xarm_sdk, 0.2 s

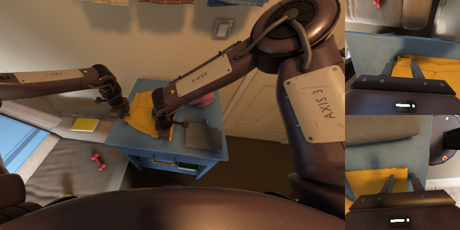R 400 27 19, 0 0 -100, -99 15 0, 45. L 518 263 20, 0 0 -100, 99 -15 0, 45. Base. Camera 130 1 563, 60 -1 -80, -2 -100 0
right.set_servo_cartesian([399.9, 26.8, 19.4, 179.9, 0.1, -98.4])
right.set_gripper_position(350)
left.set_servo_cartesian([517.6, 262.6, 19.7, -179.9, 0.2, 81.5])
left.set_gripper_position(347)
base.move(0.0, 0.0, 0.0)

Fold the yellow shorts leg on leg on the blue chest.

right.set_servo_cartesian([400.5, 26.5, 17.1, 179.9, 0.1, -98.4])
left.set_servo_cartesian([517.7, 262.4, 17.8, -179.9, 0.2, 81.5])
